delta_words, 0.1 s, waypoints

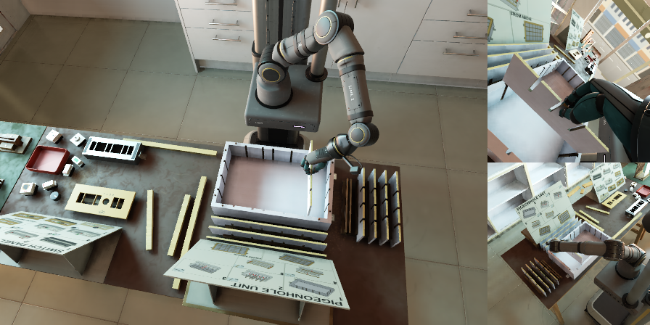R 146 916 444, -8 99 -7, -99 -7 8, 0, tips 12 34 104, 18 46 105, 3 46 105. Base. Camera 1079, -7 88 47, 100 8 0

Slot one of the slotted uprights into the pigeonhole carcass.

R right 1 down 6 tipaway 0t503532481i498476486m501489494 B501500500
